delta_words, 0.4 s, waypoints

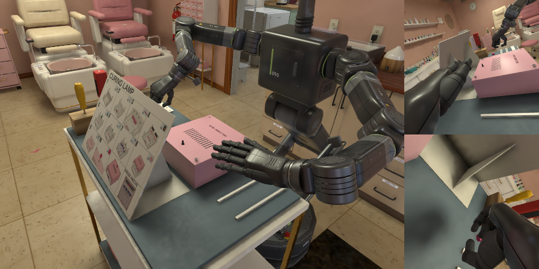R -163 488 990, -21 96 20, -79 -5 -61, 6, tips 18 31 106, 18 62 107, 6 43 74, -10 40 66, -21 40 59. L 128 429 512, -19 85 49, 80 42 -43, 30, tips 55 -104 74, 27 -144 97, 4 -154 102, -18 -145 98, -40 -122 85. Base. Camera 577, 1 53 85, 100 -2 0

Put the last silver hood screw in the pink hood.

R left 26 down 36 away 151 tipaway 1 tipleft 1 open 1t500500500i500500500m500500500r500500500l500500500 L right 0 tipaway 0 close 1t500500500i500501500m500500500r500500500l500500500
